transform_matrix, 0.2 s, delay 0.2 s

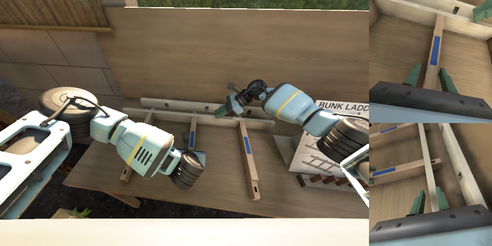R 651 -174 83, 8 67 -74, 99 -12 -1, 28. L 452 -25 53, 70 -8 -71, -13 -99 -1, 46. Base. Head 0 48. Camera 183 0 532, 67 0 -74, 0 -100 0
right matrix: 0.097 0.992 0.079 0.651 0.731 -0.125 0.671 -0.174 0.675 -0.008 -0.737 0.083; gripper: 0.028
left matrix: 0.703 -0.131 0.699 0.452 -0.101 -0.991 -0.084 -0.025 0.703 -0.012 -0.711 0.053; gripper: 0.046
base: 0.000 0.000 0.000
head: -0.002 0.839

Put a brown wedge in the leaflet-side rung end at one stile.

right matrix: 0.097 0.992 0.076 0.593 0.731 -0.123 0.671 -0.179 0.675 -0.010 -0.738 0.122
left matrix: 0.667 -0.344 0.661 0.449 -0.252 -0.939 -0.234 0.044 0.701 -0.010 -0.713 0.104
head: -0.003 0.839
